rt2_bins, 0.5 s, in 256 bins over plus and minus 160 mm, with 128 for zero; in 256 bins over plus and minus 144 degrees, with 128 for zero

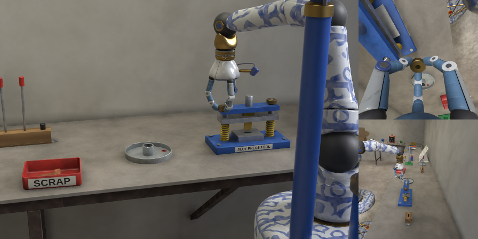R 465 155 167, 0 0 -100, -58 81 0, 27, tips 0 -23 146, 18 10 146, -19 10 146. Base. Camera -1044 708 657, 92 -25 -32, -26 -97 0

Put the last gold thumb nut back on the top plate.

0 179 105 142 128 128 166 234 128 128 128 128 128 128 128 128 128 128 128 128
